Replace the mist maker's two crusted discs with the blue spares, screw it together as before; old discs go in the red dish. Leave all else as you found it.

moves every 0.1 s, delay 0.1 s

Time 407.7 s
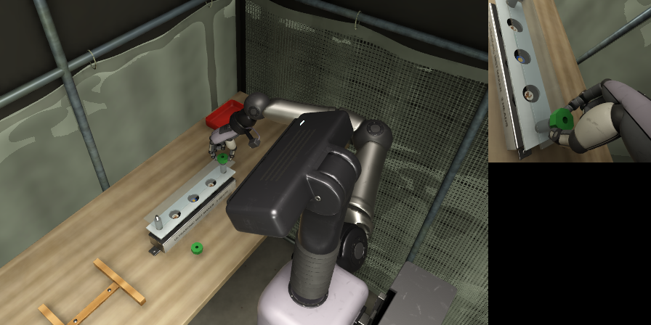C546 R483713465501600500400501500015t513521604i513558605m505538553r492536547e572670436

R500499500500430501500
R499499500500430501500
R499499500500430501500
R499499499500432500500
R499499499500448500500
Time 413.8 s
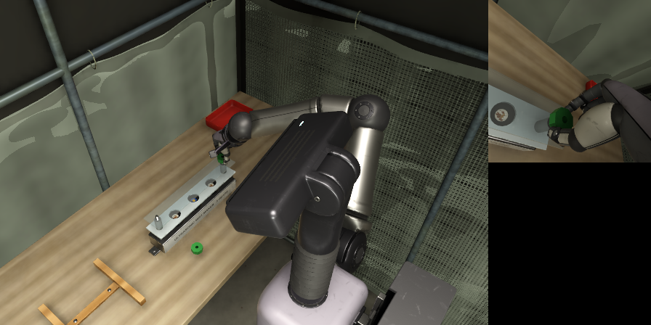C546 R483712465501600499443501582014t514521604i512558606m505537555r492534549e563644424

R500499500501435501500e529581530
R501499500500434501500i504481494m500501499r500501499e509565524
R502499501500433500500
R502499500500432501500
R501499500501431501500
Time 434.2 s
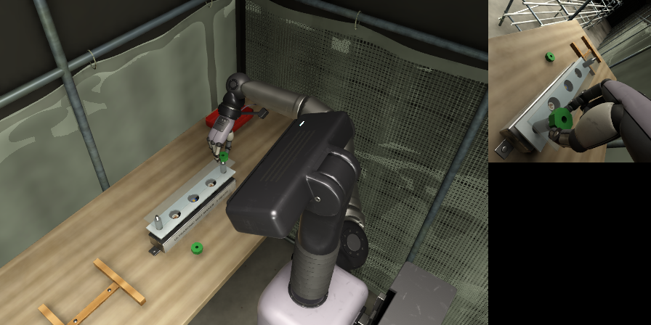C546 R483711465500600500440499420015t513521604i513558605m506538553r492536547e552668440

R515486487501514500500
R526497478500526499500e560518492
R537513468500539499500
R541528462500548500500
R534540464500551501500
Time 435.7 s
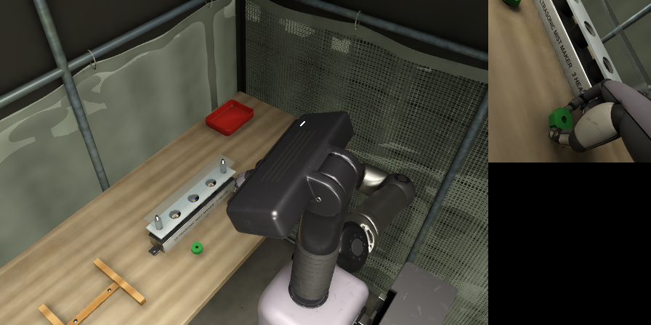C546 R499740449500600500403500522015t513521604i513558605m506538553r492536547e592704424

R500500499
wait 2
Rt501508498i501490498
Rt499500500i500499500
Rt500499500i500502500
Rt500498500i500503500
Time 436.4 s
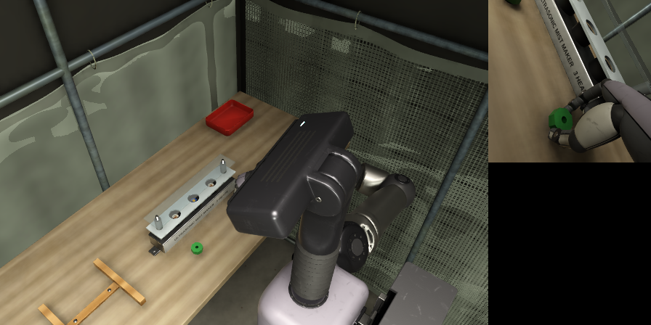C546 R499741449500600500402500522016t513520605i513558606m506538553r492536547e593704423

Rt500497500i500504500
Rt500492500i500507500m500499502r500499502
Rt500494500m500500505r500499504
Rm500500506r500498505
Rm500500505r500499505
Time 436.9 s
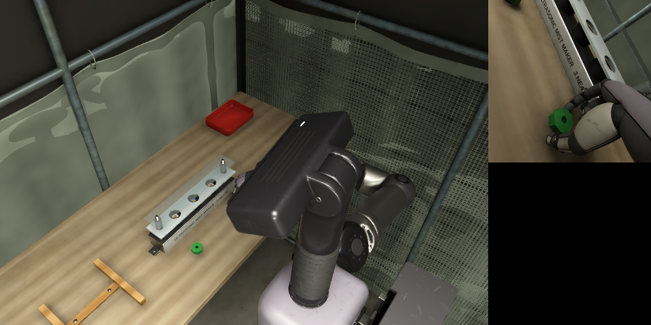C546 R499741449500600500402500522026t512513605i513566606m506537554r492535549e593704423

Rm499499504r500499504
R499494500m499499504r500500503
R499484499
R498468497500503500500
R496451494500508500500
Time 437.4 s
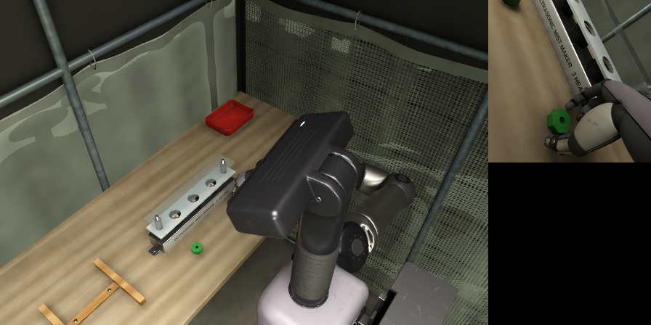C546 R499739449500600500403500522027t512512605i513567606m505536562r492534555e592704424

R490443485500513500500
R480442474500516500500
R466450469500518500500
R451458473500518500500
R440467482500519500500
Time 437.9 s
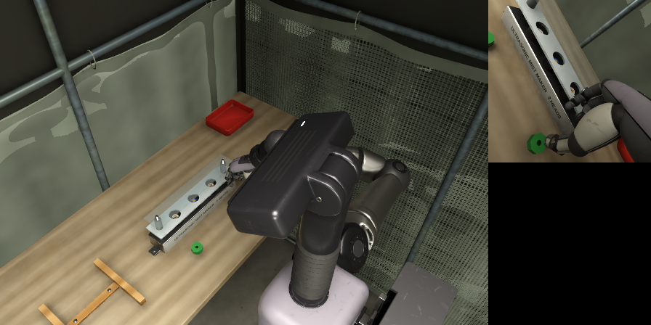C546 R494718443500600500408500538027t512512605i513567606m505537562r492534555e587694430

R433474493500519500500
R436483499500517501500
R444492501500513501500
R459501501500509501500
R475507501
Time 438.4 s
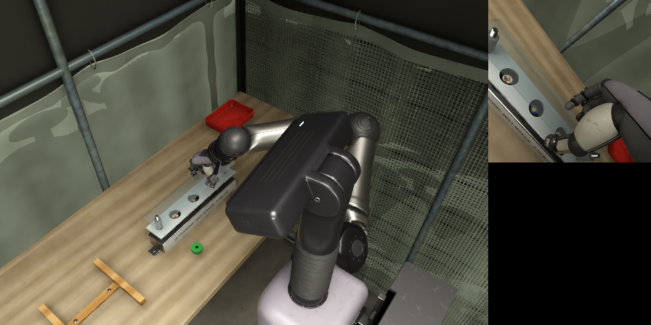C546 R469708440500600500420500560027t512512605i513567606m505537562r492534555e563663436

R488508500
R496505500
hold
hold
hold
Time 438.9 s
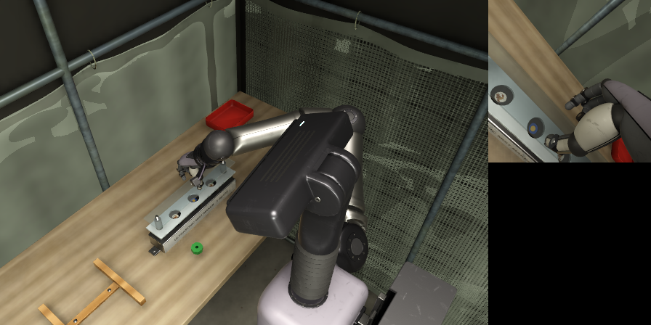C546 R463711441500600500422500563027t512512605i513567606m505537562r492534555e556660437

Rt500497500i501503500m500500503
Rt500491501i502510501m499504519
Rt500483500i505518500m499521536
Rt500481498i503517498m501541537
Rt501486498i504511498m502549524
Rm500532508
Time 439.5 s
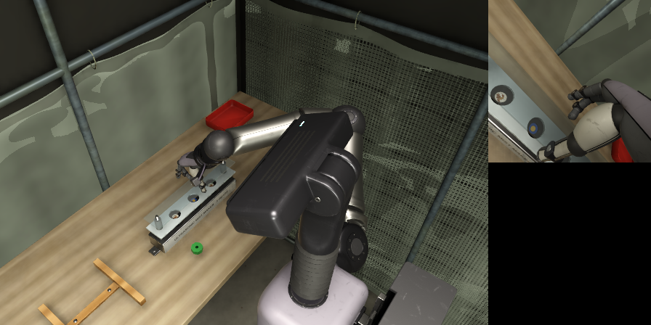C546 R463711441500600500422500563067t512495604i517586605m505563602r492534555e556660437

Rm500518501
Rt500499500
hold
R500503499t500508502i501495501m500495500
R500510499t500507502i501495501m500490500
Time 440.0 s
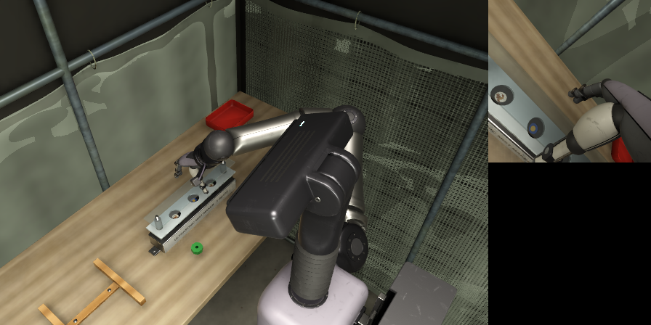C546 R463711441500600500422500563081t513489603i519588605m505589606r492534555e556660437

R500514499t500506501i500496500m500496500
R500515499i500500499m500496500
R500511499t500502499i500502498m500497499
Rt500503499i500503498
Ri500504498m500498500
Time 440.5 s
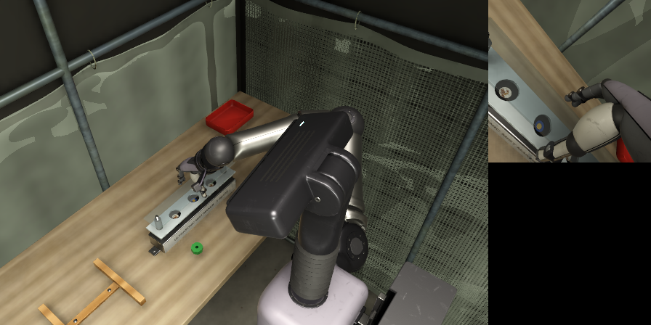C546 R463716441500600500422500563069t513498605i520579607m505580605r492534555e556661437

Ri500504498
Rt500504501i500506499m500498501
Rt500509501i500502499m500496500r500500499
Rt500506500i501503498r500500501
Rt500510500i501493499m500489500
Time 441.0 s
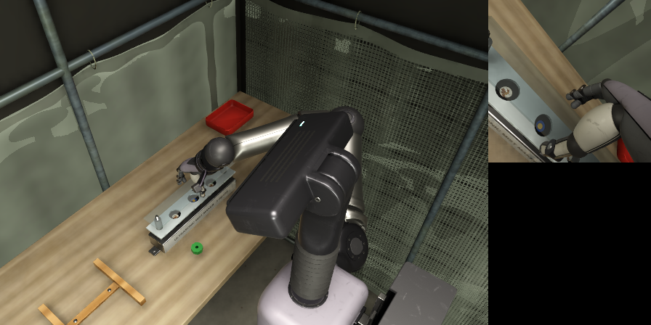C546 R463716441500600500422500563062t513505605i519582606m505576605r492534555e556661437

Rt500510499i500491499m500488500r500500501
Rt499501500i500489500m500498500
Rt499498500i500489500m500502500
Rt499500500i500499500m500499499
Rt501516499i499494500m500492499r500500498
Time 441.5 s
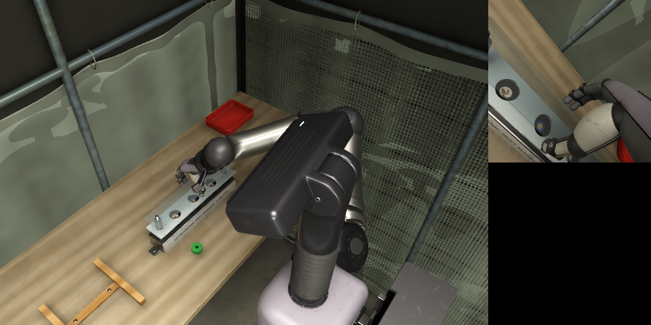C546 R463716441500600500422500563055t513505605i520571606m505573606r492534556e556661437

Rt502532494i499487499m500484497
Rt503541488i499480498m500480495r500500497
R499498499i499481497
R499496499t503540487i498479497m499479494r500500498
R499493499r500500498
R500490499r500500498
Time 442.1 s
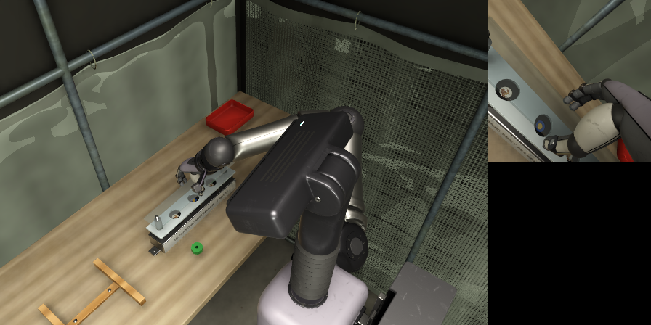C546 R463716441500600500422500563050t513509605i520572605m505572605r492534553e556661437

R500488499
R500487499r500500498
R500486499
R500487499
Rr500501498
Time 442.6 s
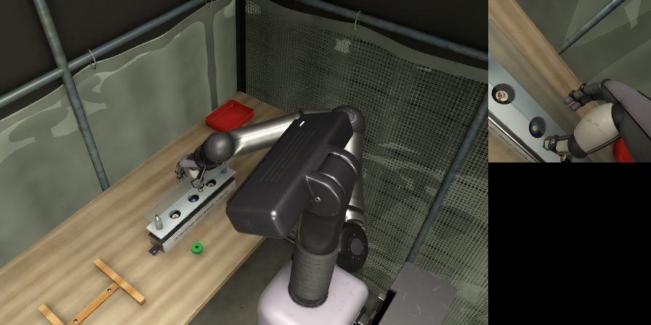C546 R463711441500600500422500563050t512509605i519572605m504572605r492534550e556660437

hold
R499497499
hold
Rr500501499
hold
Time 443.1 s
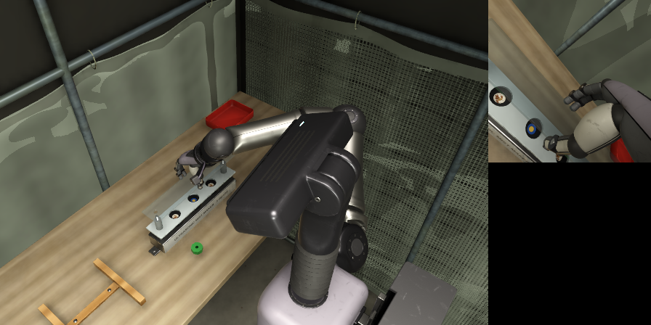C546 R463709441500600500422500563050t512509605i519572605m504572605r492535548e556659436

R497495496
R492488490
R480483479
R466484465
R453490453e446473485
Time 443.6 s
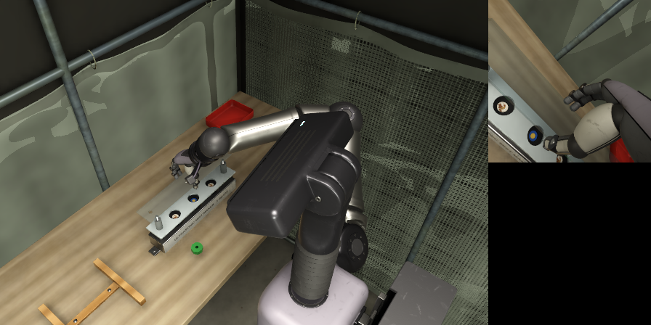C546 R459706437500600500422500563050t512509605i519572605m504572605r492536547e554657435

R446496446e436477481
R444500444e433482477
R444502443e433487472
R444502443e433492468
R443502442e435496463
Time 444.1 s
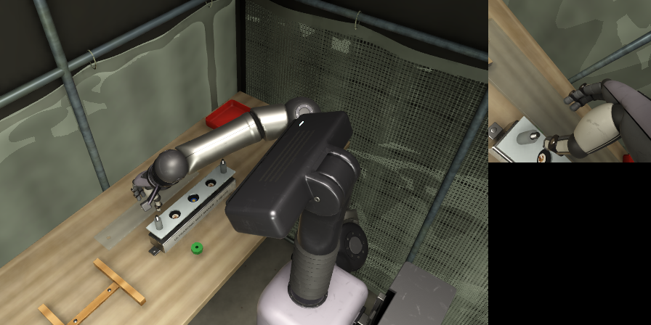C546 R437705416500600500422500563050t512509605i519572605m504572605r492536547e529647428

R443503442e437502460
R444505442e439507456
R445510444e442514454
R447518445e444522453
R451530450e449529454
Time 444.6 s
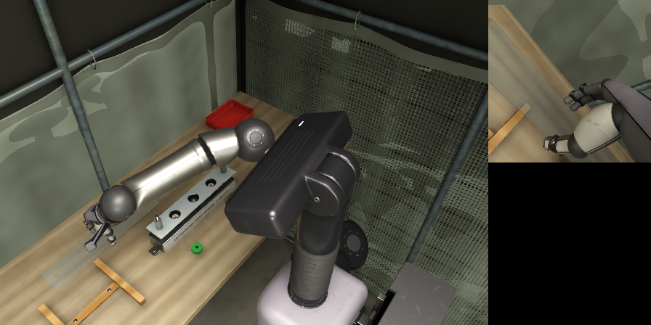C546 R413707394500600500422500563050t512509605i519572605m504572605r492536547e502648411

R457544456e455536458
R467554466e463538465
R477559477e472537475
R487553488e481531485
R494542495e488523492
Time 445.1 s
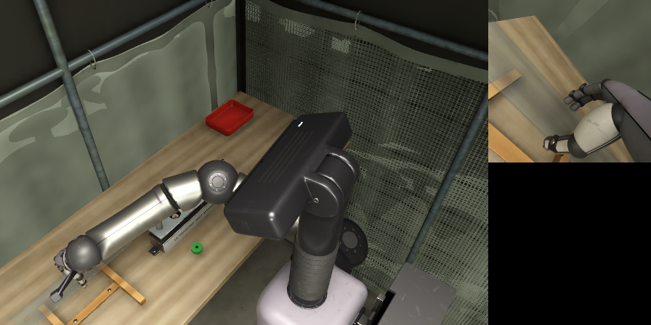C546 R398727378500600500422500563050t512509605i519572605m504572605r492536547e484662395

R499529498e492516496
R501520499
R501512500
hold
hold
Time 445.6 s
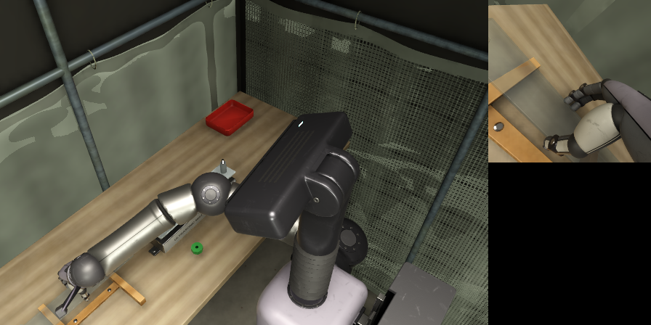C546 R397738378500600500422500563050t512509605i519572605m504572605r492536547e481669393

hold
Rt501521496i500489499m500489498
Rt500499500i500499500m500499500
Rt500499500i500502500m500501500
R500500499t500498500i500503500m500503500
Rt500498500i500504500m500504500
Rt500491499i500508500m500508500r500499502
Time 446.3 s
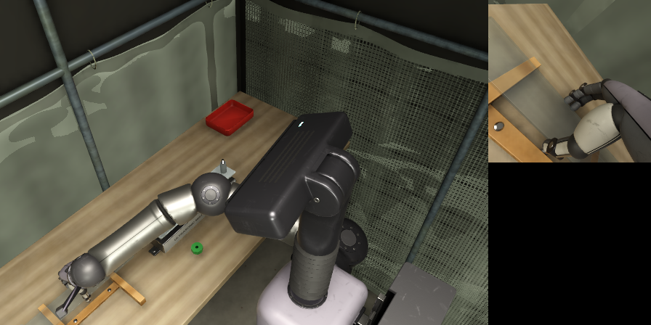C546 R397738378500600500422500563055t512506604i519573605m504573605r492536547e481669393

R501500500t500491500i500508500m500508500r500499504
Rt500494500i500504500m501504500r500498506
Rt500499500i500499500m501499500r500499505
Rr500499504
Rt500502500r500500503
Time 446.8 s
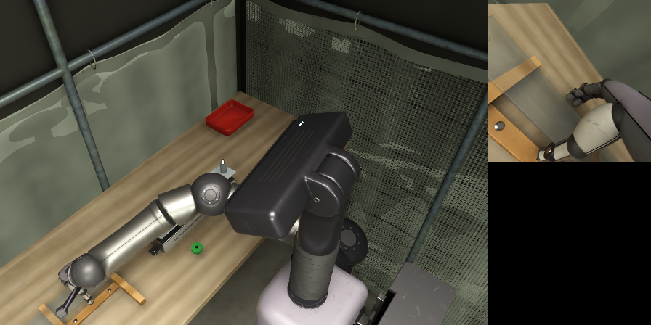C546 R397738378500600500422500563071t512498604i520581606m505581605r492534553e481669393

hold
R501493500
R502481501
R511470509
R526463521e523467527
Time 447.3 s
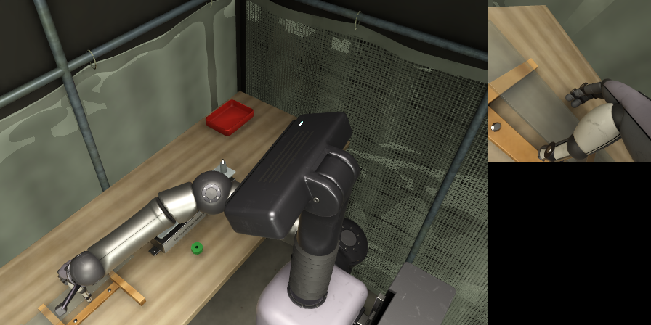C546 R397735378500600500422500563068t512499604i519579606m505579605r492534555e481668394

R542462534e536460541
R553465543e546460548
R558469548e553464548
R560472549e559469546
R560473549e563476543
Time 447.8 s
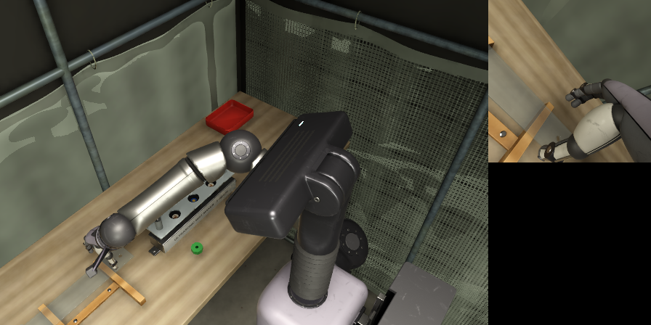C546 R415721393499600500422499563068t512499604i520579606m505579605r492534555e496653408

R560474549e566482540
R555476545e563489534
R547480538e555494526
R536485528e543498518
R524490519e529500512
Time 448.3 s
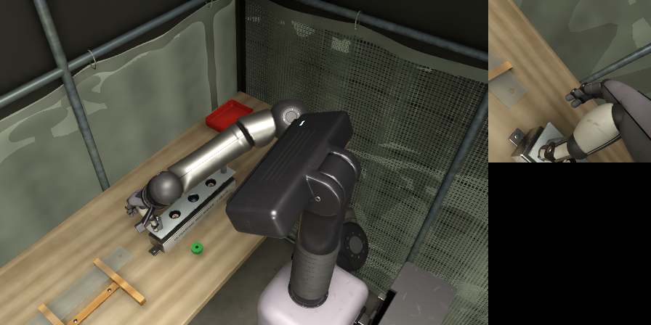C546 R437711412499600500422499563068t512499604i520579606m505579605r492534555e522646424

R514494511e517501507
hold
hold
hold
R500499499
hold
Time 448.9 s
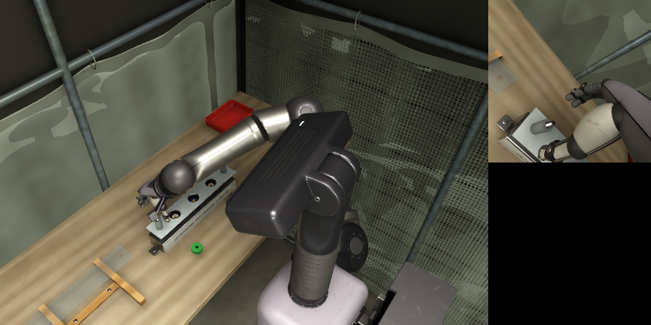C546 R442709416500600500422500563068t512499604i520579606m505579605r492534555e530646427

hold
Rt500499500i499501500m500495499
Rt500496500i497505500m499478492
Rt501493500i495508499m499465478
Rt501492499i495507498m500466466
Ri496504498m500479466
Rt500497499i498502499m500492482
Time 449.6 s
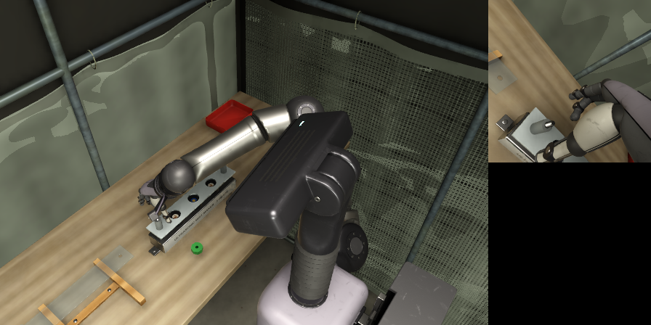C546 R442709416500600500422500563061t513493604i515587605m504545585r492534555e530646427

Ri499503499m501499492
Rm500500496
hold
R500500499t500507501i500496501m500499498
R500507499t500516501i500488501
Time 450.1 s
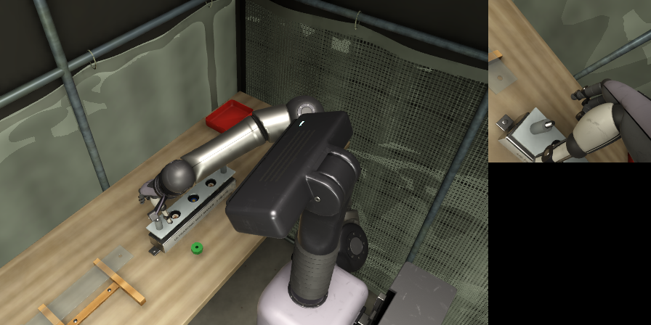C546 R442709416500600500422500563061t513490603i513589604m505537563r492534555e530646427

R500515499t500516501i500490501
R500522499t500513500i500488500
R500524499t500513500i500488500
R500521499t500513500i500488500
R500516499t500506500i500488500
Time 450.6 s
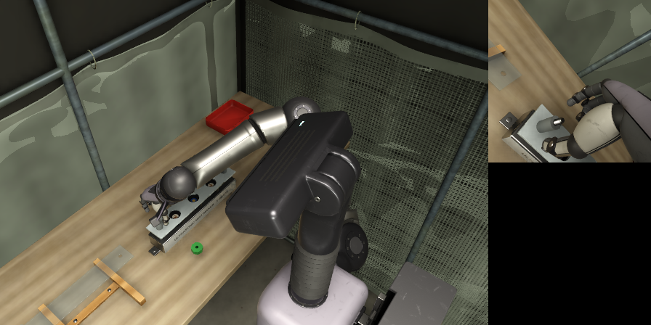C546 R442715416500600500422500563033t513509604i513572605m505536562r492534555e528647427

R500510499t500502500i500495500
Rt500501500i500495500
Rt500502500
Rt500507499i500491499m500500499r500500499
Rt500502500i500499500m500501500r499500500
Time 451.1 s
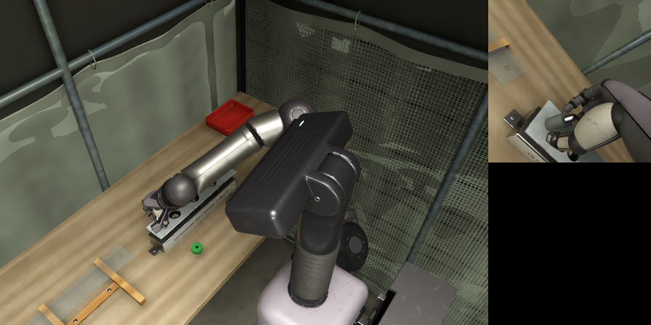C546 R442720416500600500422500563020t513517605i513561605m505536562r492534555e527648428

Rm500500501r500500501
Rt500503500i500496500m500500501r500500501
Rt500504500i500496500
Ri500495500
Rt500504500i500495500
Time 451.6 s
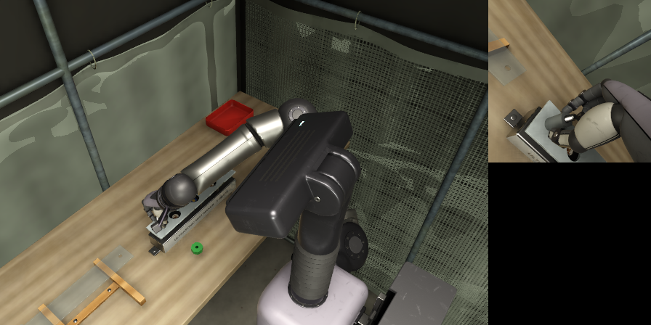C546 R442720416500600500422500563012t513521604i513555605m505536563r492534556e527648428

Rt500504500
Ri500495500
Rt500501499i500497499r500500499
Rt500505498i501493497m500500498r500500498
Rt500508498i501491497m500500497r500500497
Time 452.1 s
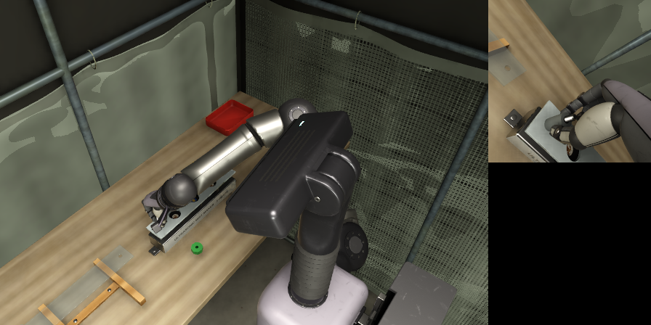C546 R442720416500600500422500563008t513524605i513552606m505536563r492534556e527648428

hold
R501494499i501493498m500500497r500500498
R500485499m500500497r500500498
R500475499r500500498e507495498
R500468498e509493497
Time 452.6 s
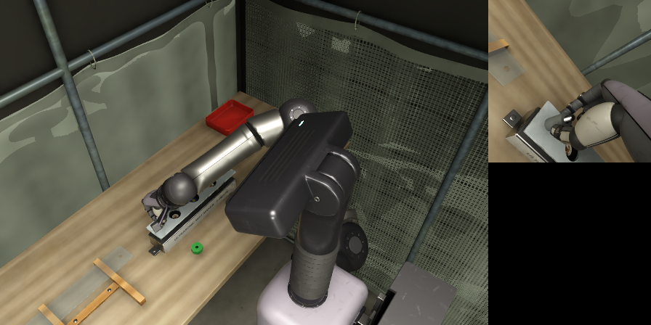C546 R442718416500600500422500563006t513525604i513551605m505537559r492534552e527648428

R500466499m500500497r500500498e509493497
R498468502500498500500e509494498
R495479510501493500500e507502504
R488499521501483500500m500500498r500501498
R482521532500473500500
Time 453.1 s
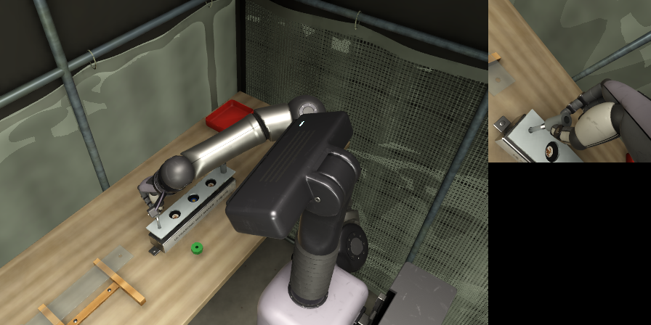C546 R442706417500600500421500561006t513525604i513551605m505537555r492534550e531646427

R477540541500464499500
R477552543500459500500m500501499r500501499
R479559540501457501500e490559525
R484558532501462501500
R490550520501472501500
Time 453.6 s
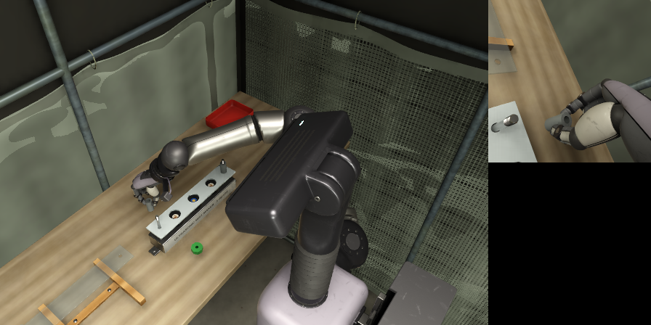C546 R434721432501600499402501518007t513525604i513551605m505538553r492535548e529661436

R495538510501482501500
R498526503
R499516500
hold
hold
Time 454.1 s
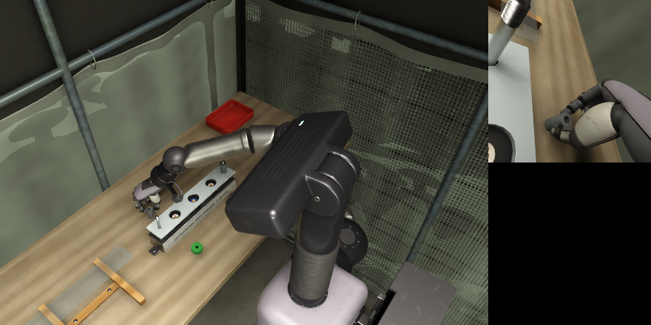C546 R431737438500600500400500491007t513525604i513551605m505538553r492536548e526675440

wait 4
R500499498
hold
hold
Rt500504499i501496499
Rt500501500i500499500
